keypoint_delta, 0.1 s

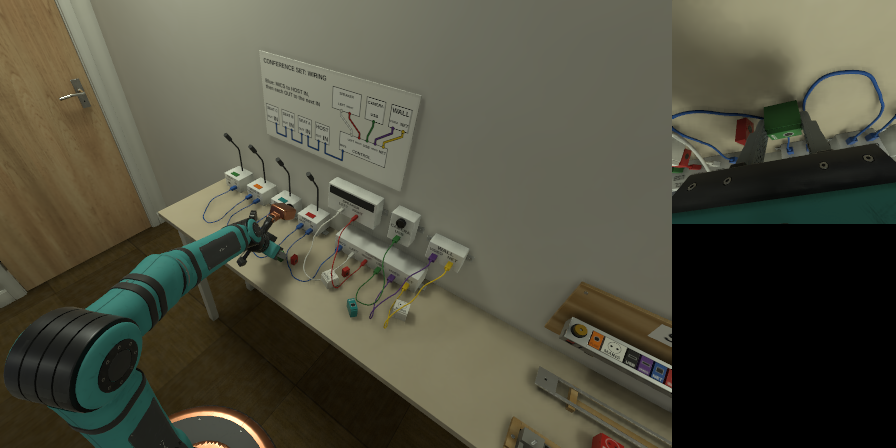R -168 851 816, 33 82 47, -81 0 58, 44. Base. Camera 880, 3 65 76, 100 -5 0

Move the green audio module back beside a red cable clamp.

R503502509493501505509501494 B500500500
